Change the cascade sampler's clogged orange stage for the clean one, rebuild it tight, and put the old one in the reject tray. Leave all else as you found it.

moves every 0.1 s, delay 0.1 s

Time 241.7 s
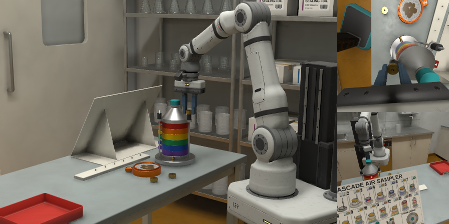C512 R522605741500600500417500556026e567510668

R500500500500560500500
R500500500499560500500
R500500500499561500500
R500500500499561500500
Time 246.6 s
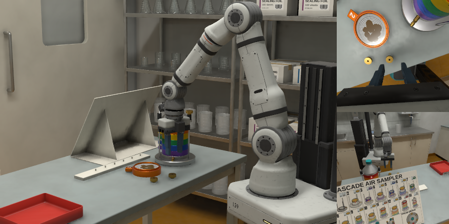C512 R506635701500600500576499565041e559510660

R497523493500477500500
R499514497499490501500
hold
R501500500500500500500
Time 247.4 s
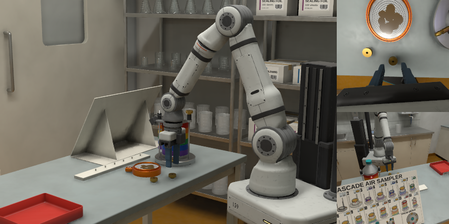C512 R505644698500600500552500585041e553512664

R500528501
R500523500
R501513500
R500505500
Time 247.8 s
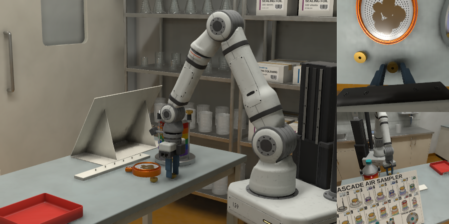C512 R505654698500600500552500585037e546516669

hold
R500499500500500500479
hold
hold
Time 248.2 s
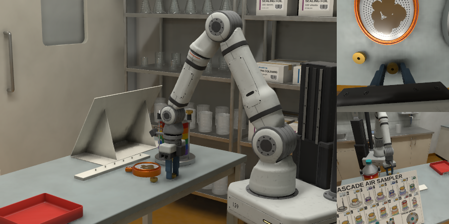C512 R505655698500600500552500585037e545517669

R500500500
hold
hold
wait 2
R500490500
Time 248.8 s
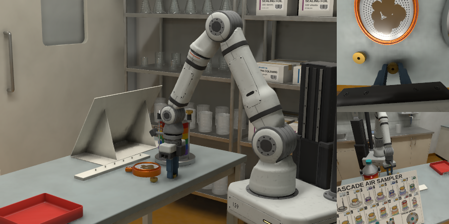C512 R505655698500600500552500585026e545517669

R500479500
R500468503500496500500
R501461509500491500500
R501455519500480500500
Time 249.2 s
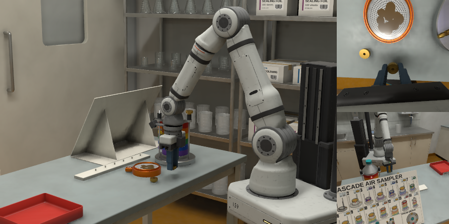C512 R505645699500600500548500587026e551514666

R502452528500470500500
R502452534500466500500
R503452535500465500500
R503452534501464500500
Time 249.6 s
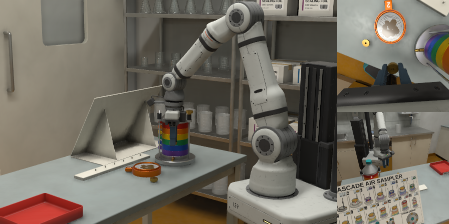C512 R506624711500600500508500600026e561510662

R502452534501463500500
R502453534501463500500
R502453535500464500500
R503454536500463500500
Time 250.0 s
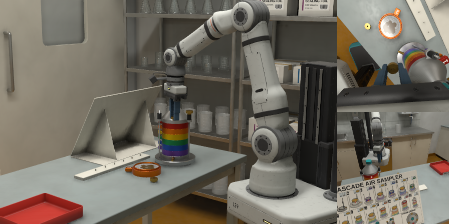C512 R507604726500600500456500590026e565509662

R503456538501460500500
R503464543501456500500
R503473549501452500500
R504491554501450500500
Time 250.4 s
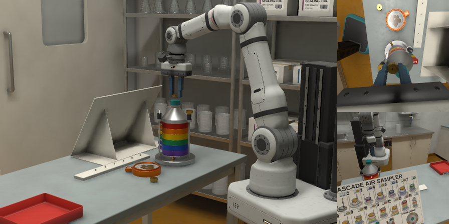C512 R509587743500600500412500548026e564510668

R504508554501451500500
R503524547501458500500
R502533538501467500500
R501531522501480500500
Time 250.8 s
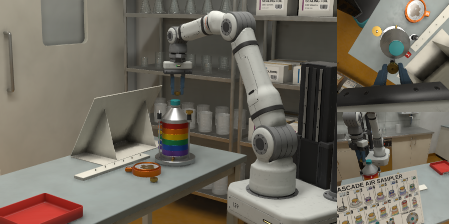C512 R510591764500600500401500484026e558518684

R500524510500492501500
R500513502500498501500
R500505500
hold
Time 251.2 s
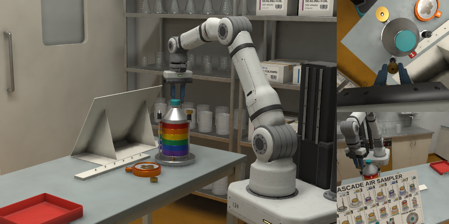C512 R511600768500600500404500472026e556522690

hold
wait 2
R500501500
R500502500
R500504499
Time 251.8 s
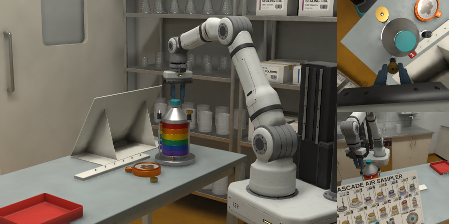C512 R511600768500600500404500472026e556522689

R500504499
R500505500
R500505500
R500505500
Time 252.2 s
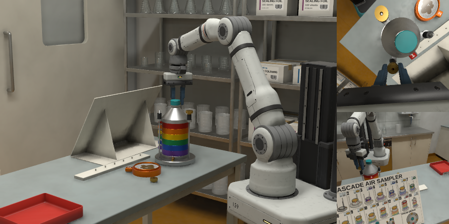C512 R510602768500600500404500472026e556522690

R500504500
hold
hold
R500501500500525500500
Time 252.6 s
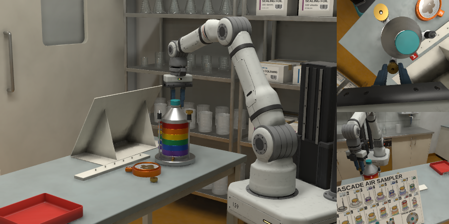C512 R511603768500600500404500472026e556522690

R500501500500549500500
R500501500500560500500
R500501500499561500500
R500501500499561500500
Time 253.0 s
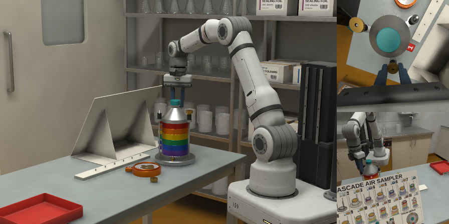C512 R511603768500600500404500528026e556522690

R500501500499560500500
R500501500499560499500
R500501500499561500500
R500501499499561500500
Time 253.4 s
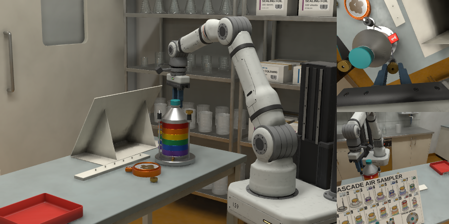C512 R511603768500600501462499592026e556522690

R500501499499561500500
R500501499498561500500
R500501499498561500500
R500501499499560500500
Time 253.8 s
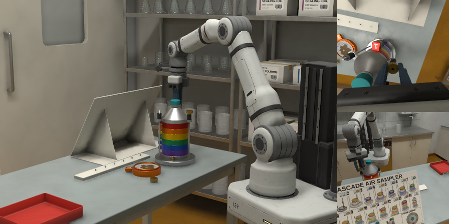C512 R511603768500600501548499588026e556522690

R499501499499560500500
R499501499499561501500
R499501499499561501500
R499501499499561501500
